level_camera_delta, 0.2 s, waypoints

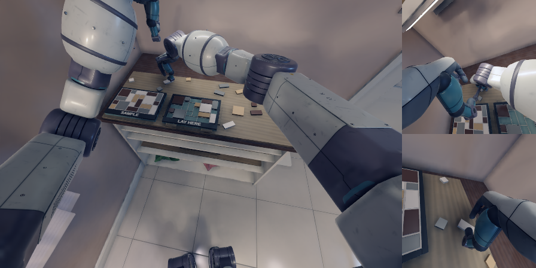R -192 569 763, 0 100 -2, -61 2 79, 16, tips 24 32 134, 26 83 135, 9 55 93. L -161 279 620, 0 100 0, 16 0 -99, 33, tips 23 -22 138, 24 -95 140, 9 -54 93. Base. Camera 614, 0 84 55, 100 0 0

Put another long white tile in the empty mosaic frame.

R498509504503507500501t500500500i500499500m500500500 L501500500500500500501t500500500i500500500m500500500 B500500500
